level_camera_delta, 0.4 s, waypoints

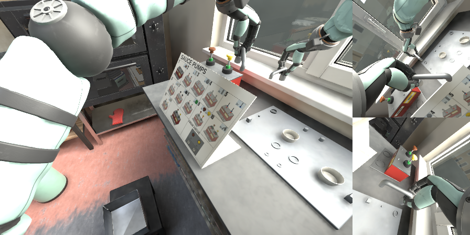R 370 228 458, 4 100 3, -14 -2 99, 5, tips 13 30 104, 20 47 105, 6 48 105. L 173 135 409, 1 100 5, -92 2 -40, 2, tips 13 -31 104, 20 -49 106, 5 -42 104. Base. Head 13 31. Camera 482, -3 68 73, 100 5 0

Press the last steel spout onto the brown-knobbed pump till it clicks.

R487422455499472501495t500509497i499496499m499495498 L500500500500500500498t502495499i499506498m500499500 B500500500
